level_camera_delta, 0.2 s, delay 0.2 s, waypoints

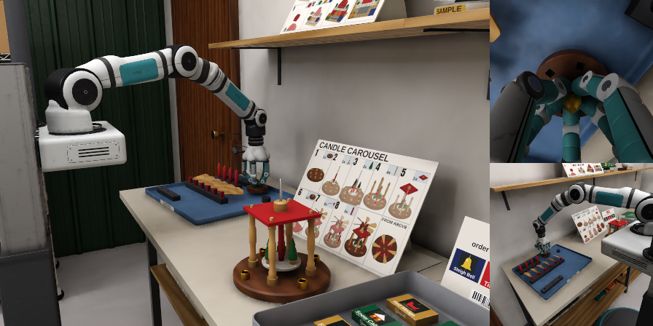R 36 457 1688, 1 100 0, 100 -1 7, 11, tips 0 -13 146, 13 -4 146, 7 12 146, -8 11 146, -12 -4 146. Base. Camera 506, -1 22 98, 100 2 0

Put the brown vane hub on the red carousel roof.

R500486500500500501498t500521487i472509478m484475478r517477480l525510481 B500500500
